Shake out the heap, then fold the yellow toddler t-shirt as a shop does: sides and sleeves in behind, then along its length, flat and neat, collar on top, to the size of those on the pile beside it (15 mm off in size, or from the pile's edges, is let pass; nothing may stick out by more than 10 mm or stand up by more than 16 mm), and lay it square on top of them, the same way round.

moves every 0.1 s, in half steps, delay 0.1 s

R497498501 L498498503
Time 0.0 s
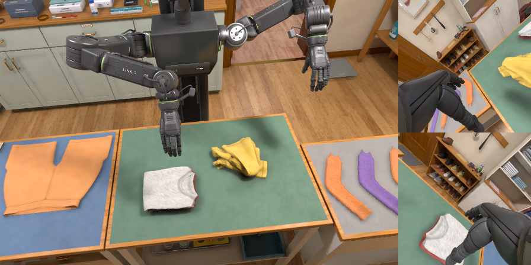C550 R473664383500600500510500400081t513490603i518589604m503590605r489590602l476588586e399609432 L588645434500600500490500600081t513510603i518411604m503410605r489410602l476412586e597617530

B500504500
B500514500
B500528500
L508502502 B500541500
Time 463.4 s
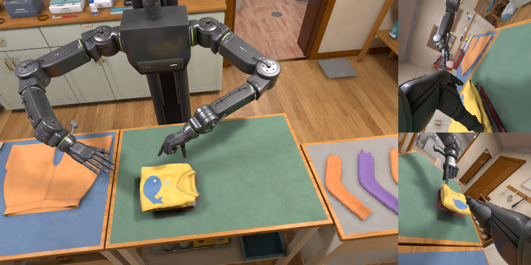C550 R399690378525596488587472460025t547587562i522620581m504629586r485622582l467603572e331646455 L463696391478590463596526507060t513510603i513413605m505463562r492466556l482467550e554650451

L498538503
L499520502
hold
hold
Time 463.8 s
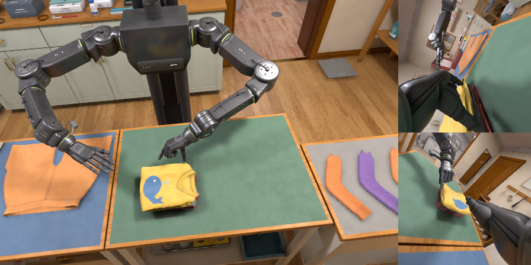C550 R399690378525596488587472460025t547587562i522620581m504629586r485622582l467603572e331646455 L463702392478590464596527507060t513510603i513413605m505463562r492466556l482467550e554653451

L501498503
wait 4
L499498502
hold
hold
L502498501
hold
L502498501
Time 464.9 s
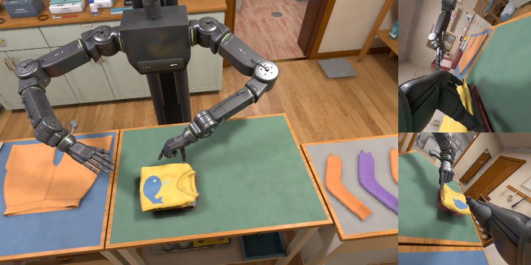C550 R399690378525596488587472460025t547587562i522620581m504629586r485622582l467603572e331646455 L463702392478590464596527507060t513510603i513413605m505463562r492466556l482467550e553653451

L501498498
L500498496498500499500
L501498494
L502500492
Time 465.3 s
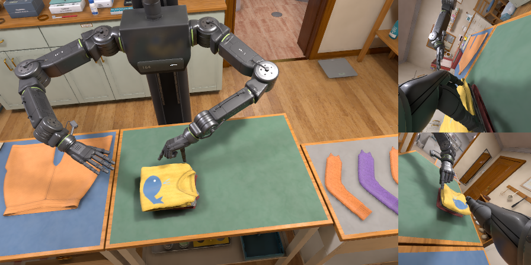C550 R399690378525596488587472460025t547587562i522620581m504629586r485622582l467603572e331646455 L463702391478590463596526507060t513510603i513413605m505463562r492466556l482467550e553653451

L502500492
L502500492
L502498492
L502498492
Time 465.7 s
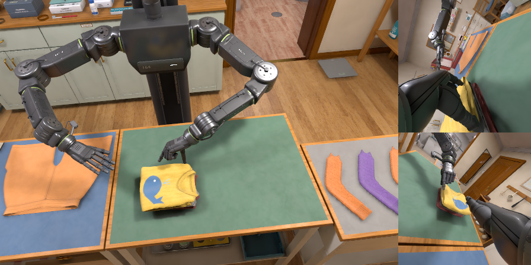C550 R399690378525596488587472460025t547587562i522620581m504629586r485622582l467603572e331646455 L463702389478590463596526507060t513510603i513413605m505463562r492466556l482467550e553654450

L502498492
L501500494
L501500494
L501500494
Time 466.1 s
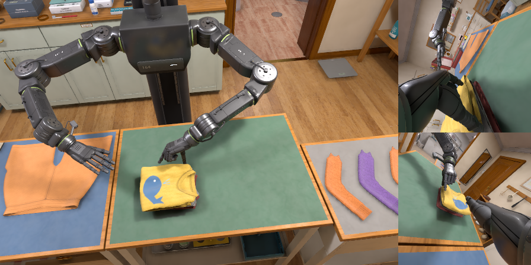C550 R399690378525596488587472460025t547587562i522620581m504629586r485622582l467603572e331646455 L463702388478590463596526507060t513510603i513413605m505463562r492466556l482467550e552654450

hold
L502498501
hold
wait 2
L499496506
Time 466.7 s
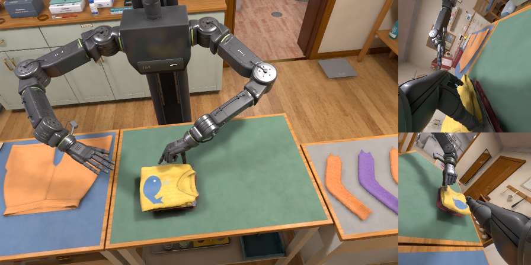C550 R399690378525596488587472460025t547587562i522620581m504629586r485622582l467603572e331646455 L463702387478590463596526507060t513510603i513413605m505463562r492466556l482467550e552654450

L498494512
L499494518
L499494518
L501494519499500502500
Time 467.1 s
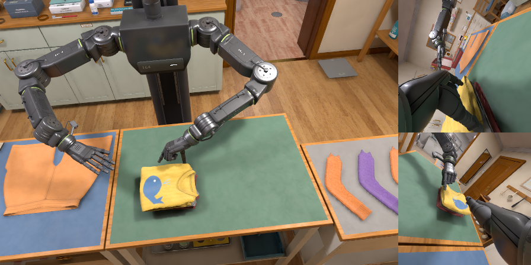C550 R399690378525596488587472460025t547587562i522620581m504629586r485622582l467603572e331646455 L463702389478590463596526507060t513510603i513413605m505463562r492466556l482467550e552654450

L499492518
L501494519
L500494516
L500496512
